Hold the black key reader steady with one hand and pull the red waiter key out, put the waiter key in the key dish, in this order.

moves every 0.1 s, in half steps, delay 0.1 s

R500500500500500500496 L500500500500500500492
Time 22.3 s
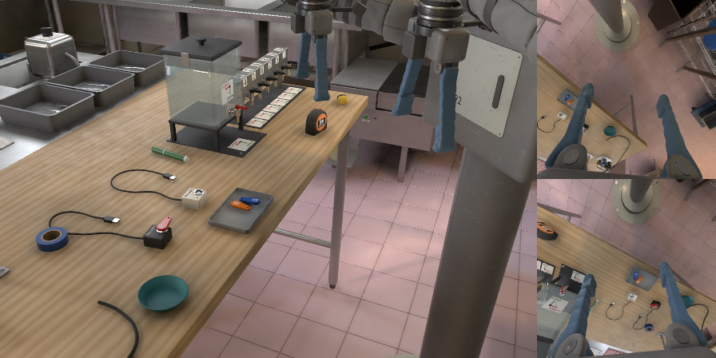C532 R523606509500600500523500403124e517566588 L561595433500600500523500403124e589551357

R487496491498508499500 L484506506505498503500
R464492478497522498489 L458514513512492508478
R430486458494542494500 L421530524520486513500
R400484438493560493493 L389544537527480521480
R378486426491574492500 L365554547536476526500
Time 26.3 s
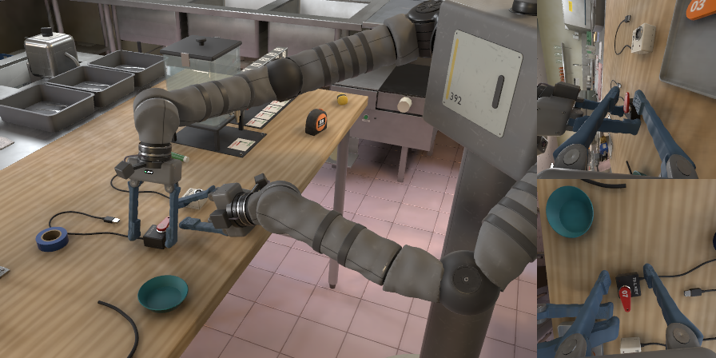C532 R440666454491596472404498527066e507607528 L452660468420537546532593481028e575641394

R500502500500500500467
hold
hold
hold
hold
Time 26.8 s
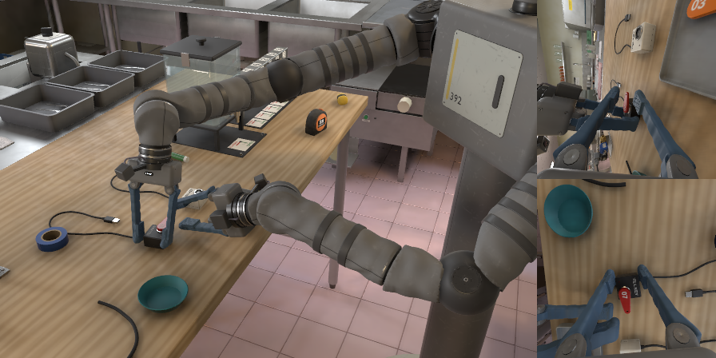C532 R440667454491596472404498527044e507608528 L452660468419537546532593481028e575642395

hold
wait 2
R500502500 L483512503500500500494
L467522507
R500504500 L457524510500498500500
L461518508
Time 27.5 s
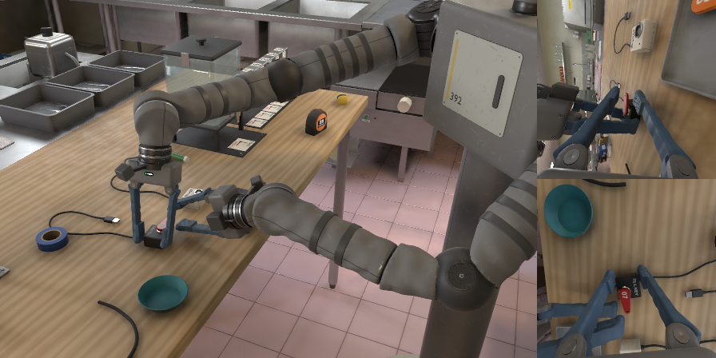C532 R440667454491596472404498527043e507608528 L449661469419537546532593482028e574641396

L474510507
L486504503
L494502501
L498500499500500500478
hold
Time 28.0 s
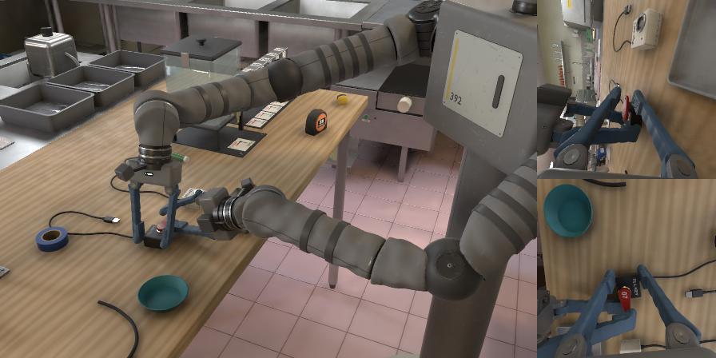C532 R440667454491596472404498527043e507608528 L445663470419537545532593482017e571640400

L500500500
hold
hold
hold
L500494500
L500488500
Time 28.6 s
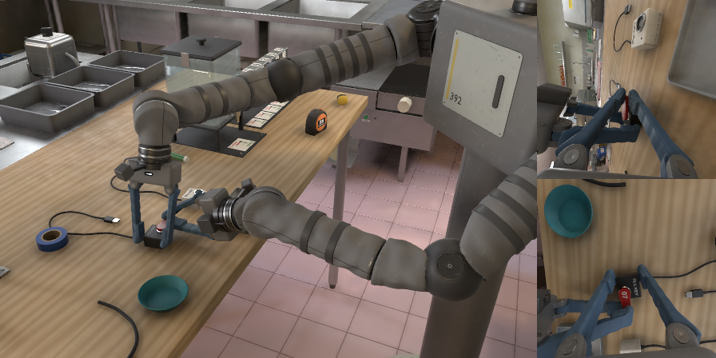C532 R440667454491596472404499527043e507608528 L445663470419537546532593482005e571640400

L499478502
L501474506
L503466514
L506464523
L506470521
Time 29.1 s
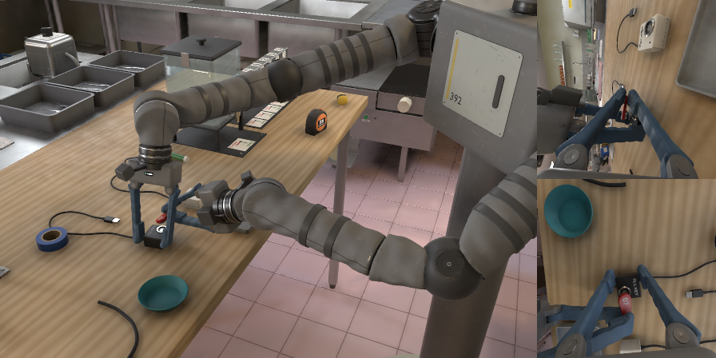C532 R440667454491596472404498527043e507608528 L445659471419537545533593482003e570639400

hold
hold
hold
hold
R499502502500500500521 L503500499
R499500502 L506500499501500498500
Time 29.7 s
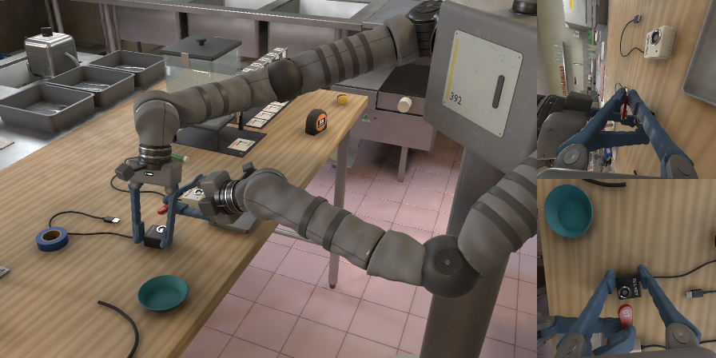C532 R440667454491596472404498527043e508608528 L446656473419537545532593482003e570638400

L508500498
R500496500 L509500497502500497500
R500482500 L509500497
R500462500 L509498494502500497500
R501428503 L508498491502498497500
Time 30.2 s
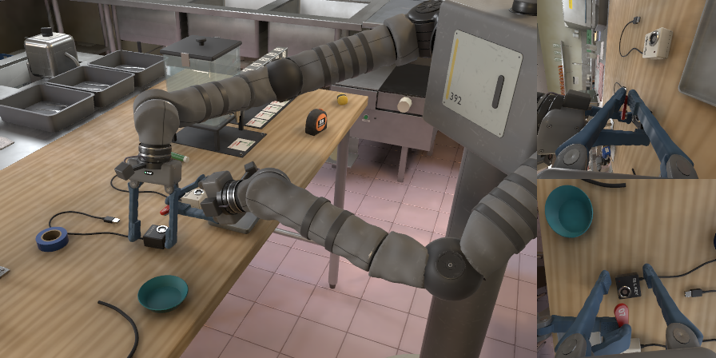C532 R440666454491596472404498527064e507608528 L447656473420538546534593483003e570639399

R498398506e487454513 L510496485503498495500
R499378512e486442514 L514496468506498492500
R499368516e484436516 L517494446509496487500
R498368528 L517490420512496482500
R499374538 L514490399516494477500e518474433
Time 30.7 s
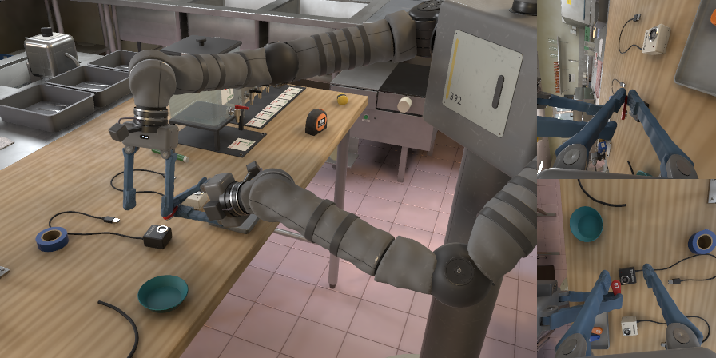C532 R439645456490596472404498527064e505599531 L450655467421541546539591487003e572638395

R498392547 L509490386518494473500
R497416548 L506492379519494472500
R497448537 L501494376520494470500
R498472521 L498496376519494472500
L496506377520492470500
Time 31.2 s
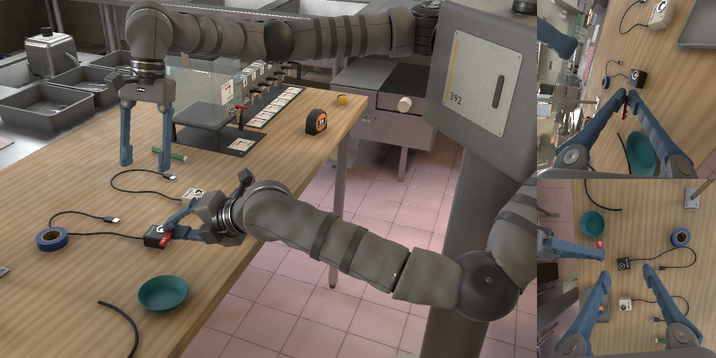C532 R439627464490596472404498527064e503588538 L451653445427549548555583499003e575632382

L493514380521492473500
L492528396519492474500
L495542417516494477500
L497550447512494482500
L497550472509496487500
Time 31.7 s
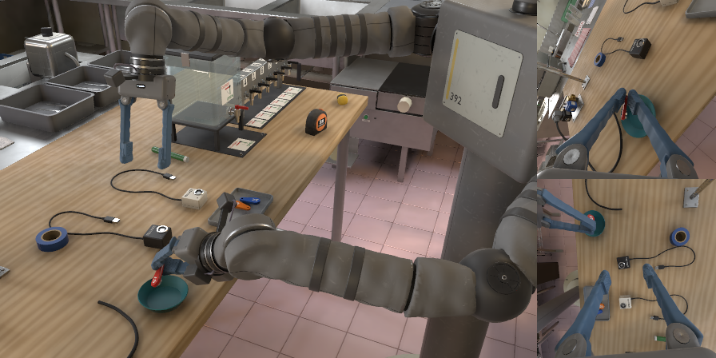C532 R439626464491596472404498527064e503587538 L450658424434555551569571512003e575626376

L499542487507496490500
L501532496
L501518498502498494500
hold
hold
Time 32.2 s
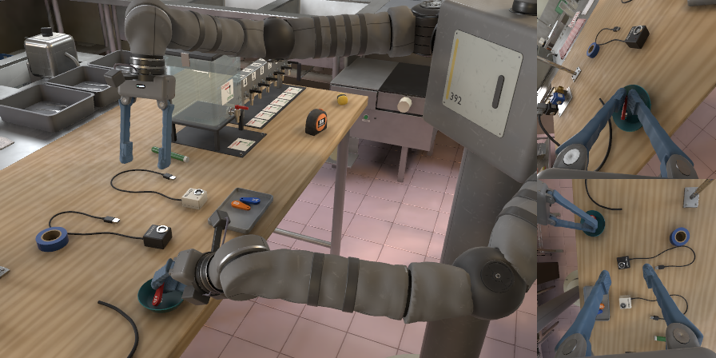C532 R439626464491596472404498527064e503587538 L450665421436557552573567516003e574627378

L500500500500500500500
L500500500
hold
L500500500500500500510
hold
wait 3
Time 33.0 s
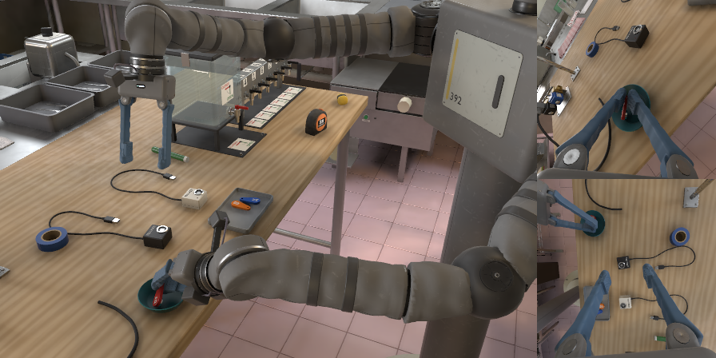C532 R439626464491596472404498527064e503587538 L450665421437558552573566516003e574627378

hold
L501498498
L509490494
L517478485e517502482
L531454475
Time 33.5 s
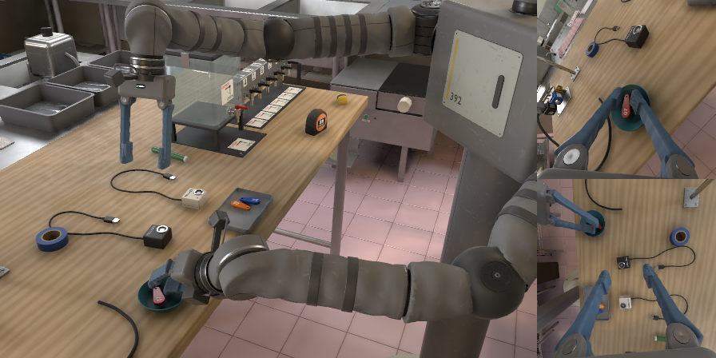C532 R439626464491596472404498527064e503587538 L450665421437558552573566516016e574627378

L541430467
L544410467
L540400469502500501540
L530404477502502501540
L521418483500502500540
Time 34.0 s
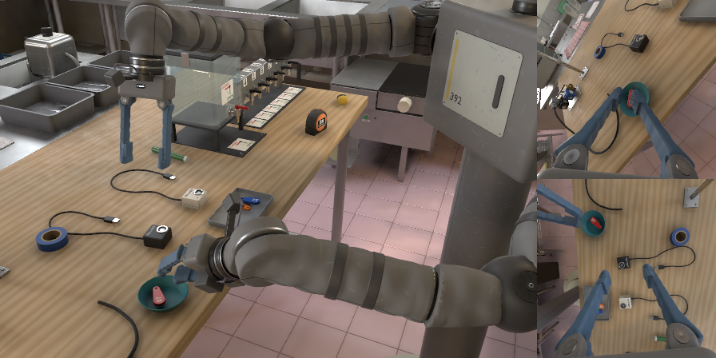C532 R439626464491596472404498527064e503587538 L457652416436557551573566516016e580623369

L511446491501502498540
L505470496501500498531
hold
L500496500500500500500
hold
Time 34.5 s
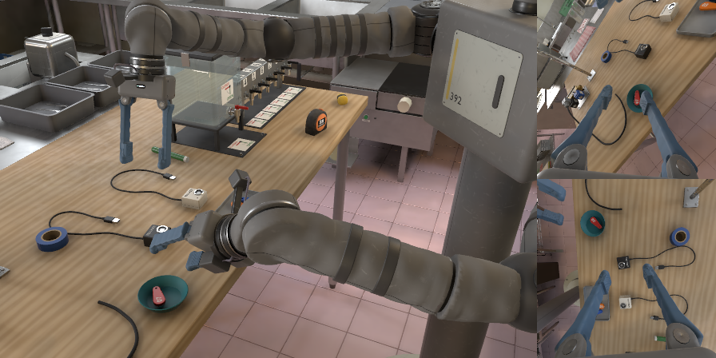C532 R439626464491596472404498527064e503587538 L459641413437557552573566516056e582618365

hold
hold
hold
hold
hold
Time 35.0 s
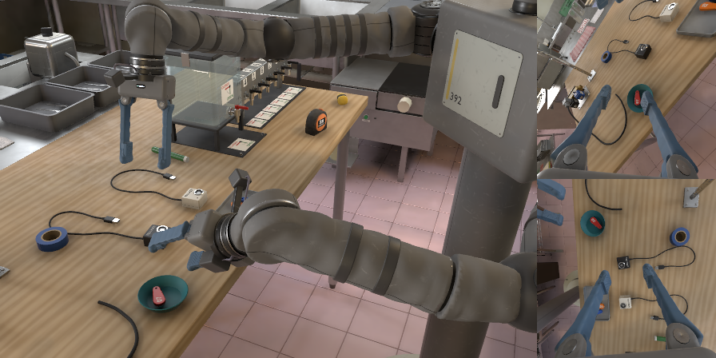C532 R439626464491596472404498527064e503587538 L459641413437557552573566516060e581618365

hold
hold
hold
hold
hold
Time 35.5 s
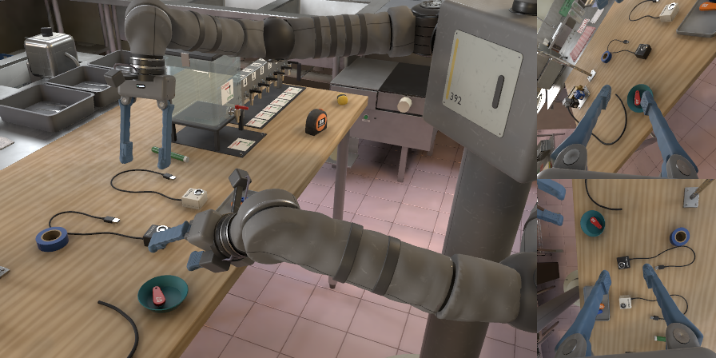C532 R439626464491596472404498527064e503587538 L459641413437557552573566516060e581618365

hold
hold
hold
hold
hold
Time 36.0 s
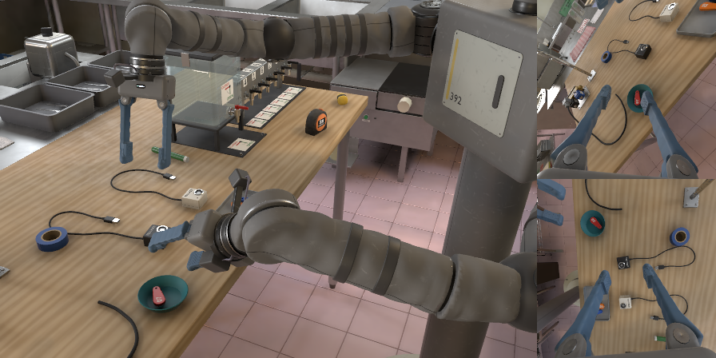C532 R439626464491596472404498527064e503587538 L459641413437557552573566516060e581618365

done
